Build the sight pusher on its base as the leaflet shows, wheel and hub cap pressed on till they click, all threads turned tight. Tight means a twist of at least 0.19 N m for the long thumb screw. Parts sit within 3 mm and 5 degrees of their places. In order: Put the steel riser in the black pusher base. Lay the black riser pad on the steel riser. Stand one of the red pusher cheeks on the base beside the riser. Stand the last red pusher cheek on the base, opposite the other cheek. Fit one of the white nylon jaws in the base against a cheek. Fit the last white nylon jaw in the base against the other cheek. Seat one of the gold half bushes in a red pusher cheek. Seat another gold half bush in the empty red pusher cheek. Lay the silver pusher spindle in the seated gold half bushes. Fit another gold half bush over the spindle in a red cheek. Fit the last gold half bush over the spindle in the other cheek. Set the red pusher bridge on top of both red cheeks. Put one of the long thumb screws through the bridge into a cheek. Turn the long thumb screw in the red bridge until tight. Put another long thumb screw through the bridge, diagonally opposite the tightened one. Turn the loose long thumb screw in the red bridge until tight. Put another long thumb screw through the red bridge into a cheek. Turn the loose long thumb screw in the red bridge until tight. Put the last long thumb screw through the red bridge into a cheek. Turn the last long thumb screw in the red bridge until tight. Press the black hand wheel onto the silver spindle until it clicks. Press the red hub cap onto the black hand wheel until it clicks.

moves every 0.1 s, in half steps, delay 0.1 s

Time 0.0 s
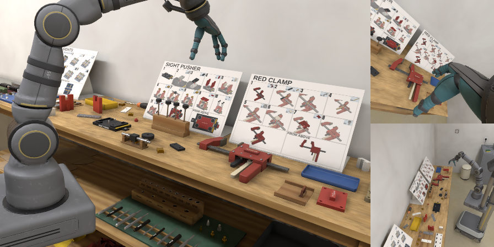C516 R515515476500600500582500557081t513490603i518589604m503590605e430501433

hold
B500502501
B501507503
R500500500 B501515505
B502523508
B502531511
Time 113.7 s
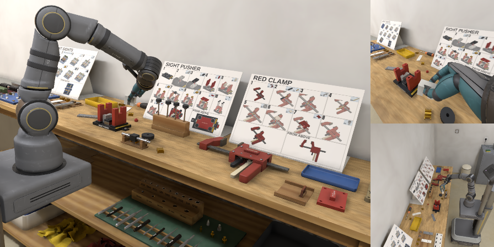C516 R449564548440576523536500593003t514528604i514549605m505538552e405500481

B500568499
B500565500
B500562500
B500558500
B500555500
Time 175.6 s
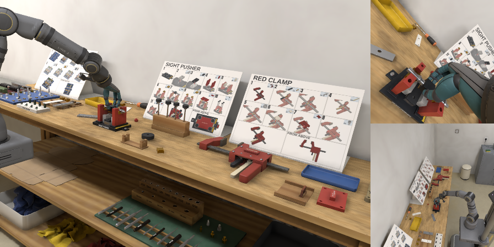C516 R426582578501600500557500582019t513524604i520556605m506556605e349503524

Rt500499500i500502500m500502500
R502500499t500498500i500502500m500502500
Rt500498500i500503500m500503500
Rt500493500i500507500m500506500
Rt500493500
hold
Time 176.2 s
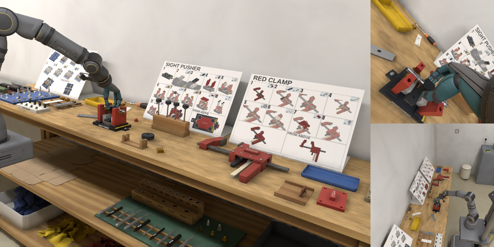C516 R426582578501600500557500582028t513520605i520561606m506561605e349503524

hold
hold
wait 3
R500490500500502500500t500498500i500501500m500502500
R500480500
R503464497500508500500
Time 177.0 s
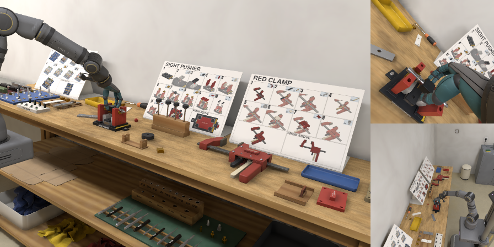C516 R426582578501600500557500582038t513514605i520565606m506565605e349503524

R511454491500514500500
R527456471500522500500
R548468450499526502500
R568482426499528502500
R580494411500526500500
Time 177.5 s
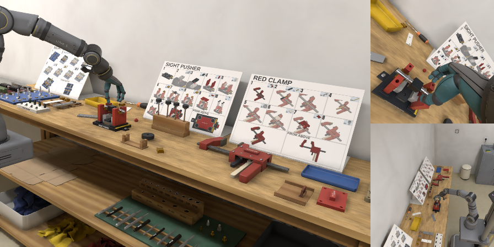C516 R430573574501600500566500575041t512513605i520566606m506566605e347502523

R587500403500524500500
R590500401500524500500
R590500401500526500500
R589500403500526500500
R590500401500526500500
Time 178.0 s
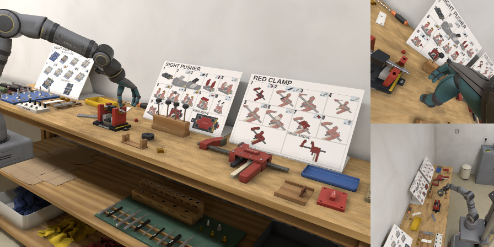C516 R449572553500600500580500561041t512513605i520566606m506566605e356505522

R590500401500526500500
R590500401501526498500
R590500401499526498500
R589500403499524498500
R586504407500524500500
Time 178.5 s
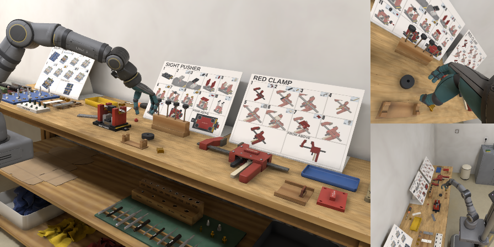C516 R469572530499600500590501543041t512513605i520566606m506566605e369513520

R574522418500524500500
R559544434500524500500
R537568459501522498500
R520582481501520498500
R506574495501514498500
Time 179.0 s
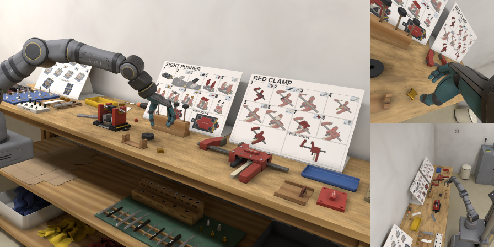C516 R484579513499600500596501526041t512513605i520566606m506566605e383526516

R502554501
R499526502
R499510502498502499500
hold
hold
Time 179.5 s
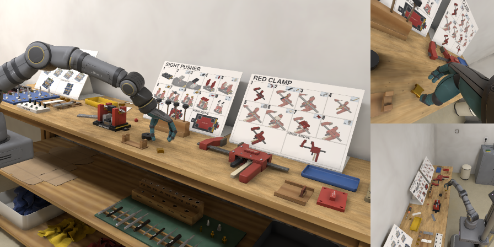C516 R485590512499600501598501520041t512513605i520566606m506566605e384528516

hold
R500506500500498500500
R498514501
R495526503501496498500
R494532505
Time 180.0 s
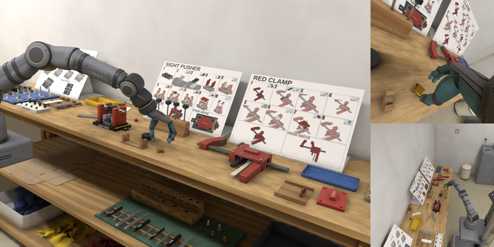C516 R484592512499600500598501520041t512513605i520566606m506566605e384528516

R497536503
R499534504
R499528502
R500520500
R500510500
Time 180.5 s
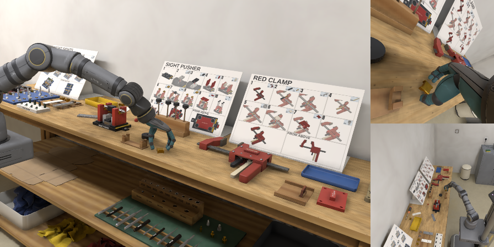C516 R484599513500600500598500521041t512513605i520566606m506566605e385529516

hold
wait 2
Rt500506500i500494500m500495500
hold
Ri500494500m500495500
Rt500505500i500494500m500495500
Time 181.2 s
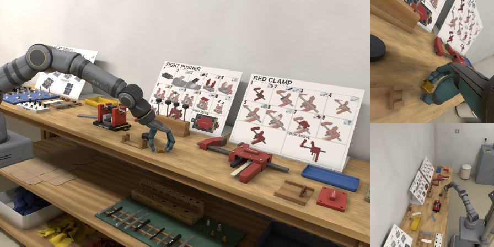C516 R484600513500600500598500521033t513516605i520562606m506563605e385529516

Rt500504500i500494500m500495500
Rt500504500i500493500m500495500
Rt500505500i500493500m500495500
Rt500505500i500497500m500495500
Rt500500499i500499499m500494500
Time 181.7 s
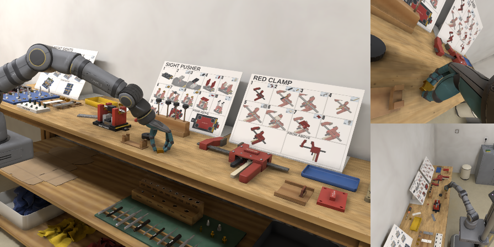C516 R484600513500600500598500521021t512521605i520554606m506556605e385529516

Rt501504499i499495498m499498499
Rt501509498i499493498m499497498
Rt501515496i499492498m499496497
R499494502t501515496
R498484501i499492498
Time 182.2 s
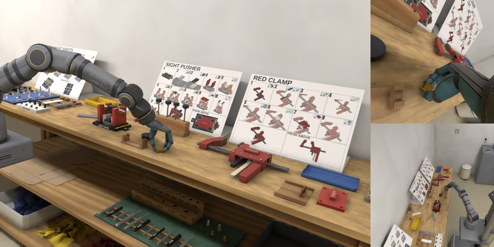C516 R484600513500600500598500521019t512521605i520552606m505553605e385529516

R487464502500504500500
R470442504502510499500m500495498
R448428506505518497500
R427428508508524494500
R425440507508526494500
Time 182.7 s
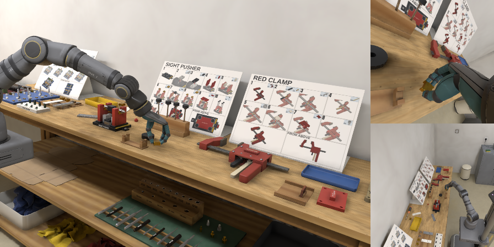C516 R479591513501600501599498516018t512522604i521552606m505554605e379522517

R438456507506520495500
R463474504502514499500
R483488501
R496496501
hold
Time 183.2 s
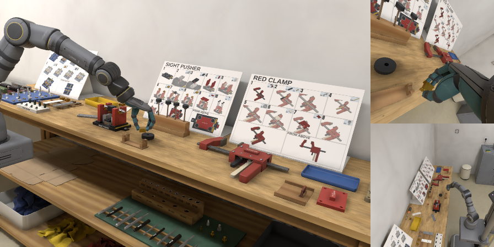C516 R468582515505600505600494502018t512522604i521552606m505554605e366510520

hold
B503504499
B510514498
B520527496
B527536494
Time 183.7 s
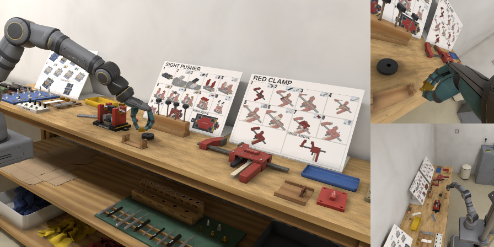C516 R467582517505600505600495502018t512522604i521552606m505554605e366510522

B529538494
B524531495
B514519497
hold
hold
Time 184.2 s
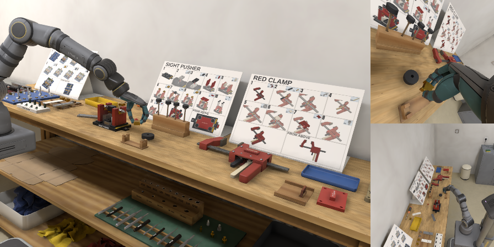C516 R460582533505600504600495500018t512522604i521552606m505554605e359510540

hold
hold
R497498503
R489496503500502500500
R473490507501504498500t503513497i498491497
